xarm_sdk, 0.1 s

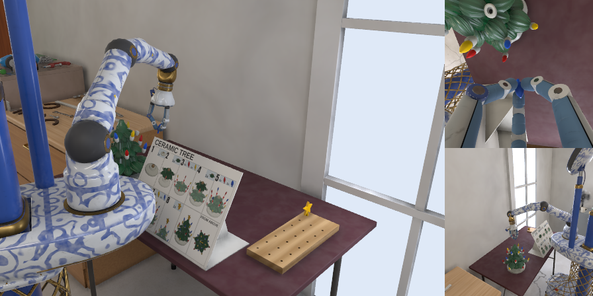R 373 477 982, -20 -1 -98, 94 -30 -18, 8, tips 0 -11 146, 10 6 147, -12 6 146. Base. Camera -26 -1046 1514, 38 85 -37, 92 -40 1
arm.set_servo_cartesian([372.6, 476.6, 982.5, -169.4, 4.0, 73.1])
arm.set_gripper_position(51)
arm.move_thumb(0.0, -11.1, 146.3)
arm.move_index(10.5, 6.0, 146.5)
arm.move_middle(-11.9, 6.4, 146.2)
base.move(0.0, 0.0, 0.0)

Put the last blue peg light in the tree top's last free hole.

arm.set_servo_cartesian([345.5, 519.6, 986.0, -168.3, 4.0, 73.2])
arm.set_gripper_position(0)
arm.move_thumb(0.0, -3.4, 142.5)
arm.move_index(-0.3, -0.2, 140.3)
arm.move_middle(-1.6, 1.0, 140.4)
base.move(0.1, 0.0, 0.0)
